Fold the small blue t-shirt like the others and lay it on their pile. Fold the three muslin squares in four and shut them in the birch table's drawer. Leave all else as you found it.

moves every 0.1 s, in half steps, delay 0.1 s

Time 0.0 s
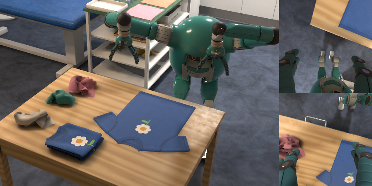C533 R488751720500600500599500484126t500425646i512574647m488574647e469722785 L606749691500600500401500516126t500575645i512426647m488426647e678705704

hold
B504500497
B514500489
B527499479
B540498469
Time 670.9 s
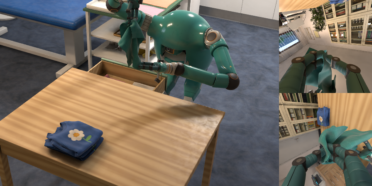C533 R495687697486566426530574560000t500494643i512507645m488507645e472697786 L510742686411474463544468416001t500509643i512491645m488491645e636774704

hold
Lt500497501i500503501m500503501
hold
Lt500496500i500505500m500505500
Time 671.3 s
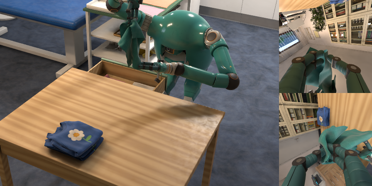C533 R495687697486566426530574560000t500494643i512507645m488507645e472697786 L510742686411474463544468416003t500510645i512490647m488491647e636774704

Lt500495500i500505500m500505500
Lt500495500i500505500m500505500
Lt500495500i500505500m500505500
Lt500494499i500506499m500506499
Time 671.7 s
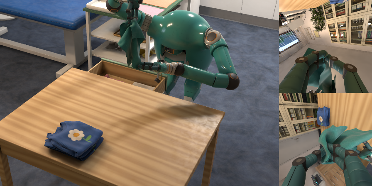C533 R495687697486566426530574560000t500494643i512507645m488507645e472697786 L510742686411474463544468416000t500507646i512494647m488494648e636774704

Lt500492496i500507497m500507497
Lt500485492i500512494m500513494
Lt500480489i500516492m500517492
Lm500516492
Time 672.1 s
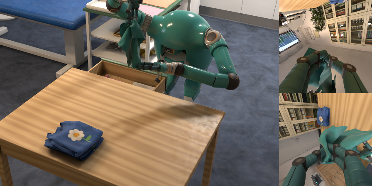C533 R495687697486566426530574560000t500494643i512507645m488507645e472697786 L510742686411474463544468416000t500505646i512498646m488496647e636774704

Li500513493
hold
hold
hold
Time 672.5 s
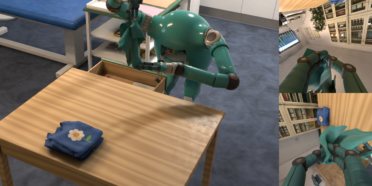C533 R495687697486566426530574560000t500494643i512507645m488507645e472697786 L510742686411474463544468416000t500505646i512498646m488496647e636774704

hold
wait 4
L502498500499506494500
R498500502 L504496502499510490500
R494500503498498498500 L508490501497516484500
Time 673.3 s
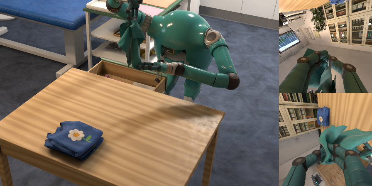C533 R495687697486566426530574560000t500494643i512507645m488507645e472697786 L511742686409476466541467415000t500505646i512498646m488496647e638770703

R492502503 L510488503496520480500
R492502505498498498500 L512482501496522478500
R492502505 L512484501498524478500i500512494
R490504505498498500500 L514480499498524476500
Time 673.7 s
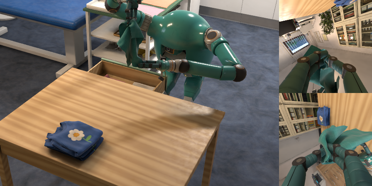C533 R494687698487565425530575559000t500494643i512507645m488507645e470699787 L513740687403489480523460411000t500505646i512498646m488496647e645752702

R492504505498496498500 L512480499498522476500
R490504505 L512478497498522478500
R490504505498498498500 L512478497498522478500
R490506505 L512476495496518476500
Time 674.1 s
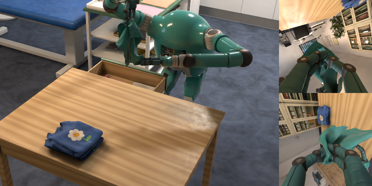C533 R492688699489564424530575559000t500494643i512507645m488507645e467700789 L515736688400505496501457410000t500505646i512499646m488496647e647729705

R490506505498496498500 L510476495494512474500
R489506507496496498500 L508476495490502473500
R489506507496496498500 L508474495488494473500
R489508507496496498500 L510470495486490473500
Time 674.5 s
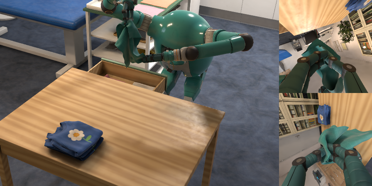C533 R490689700492562422529576558000t500494643i512507645m488507645e463703791 L517731687403523502488453412000t500505646i512499646m488496647e644709712

R489510507496496498500 L510468497486490473500e488420543
R489510507498496498500 L510468497488490475500e494454529
R490510505498496498500 L508474497488490479500e497482512
R490510503498496498500 L508474495488490479500e494492504
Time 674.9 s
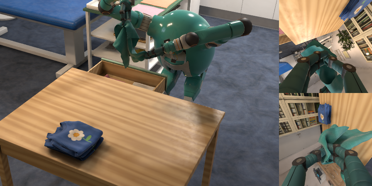C533 R488691702495560420528577557000t500494643i512507645m488507645e459706794 L520725686409540492485448416000t500504646i512499646m488496647e643698718

R487510507496496498500 L508468495488490477500e490488505
R487512509496496498500 L508466495488490477500e486486505
R489510507496496498500 L506470496490492481500e484488503
R492510503 L506480496493494487500e488492503
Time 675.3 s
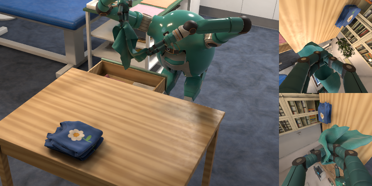C533 R485693703498558419528579555000t500494643i512507645m488507645e455709797 L522718685417553482482443420000t500504646i512499646m488496647e640696719

L504492498e494498501
hold
hold
hold
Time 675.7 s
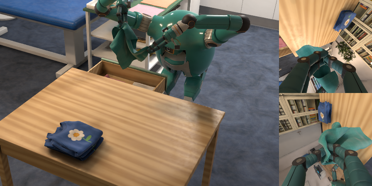C533 R484694703498557418528579555000t500494643i512507645m488507645e455709797 L522717684420556479481442420000t500504646i512499646m488496647e640695719

hold
hold
hold
hold
